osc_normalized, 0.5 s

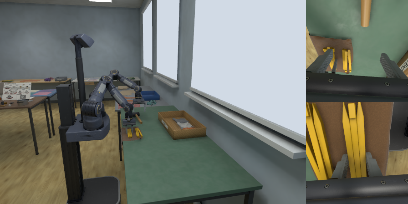R 347 -42 17, 0 0 -100, -100 -1 0, 35. L 464 170 141, 0 -39 -92, 100 1 -1, 100. Base. Camera 260 -1587 688, 19 95 -25, 98 -19 0

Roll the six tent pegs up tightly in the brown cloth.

[-0.001, 0.000, -0.003, 0.000, 0.002, 0.000, 0.08, 0.000, 0.000, 0.000, 0.000, 0.000, 0.000, -0.82, 0.000, 0.000, 0.000]
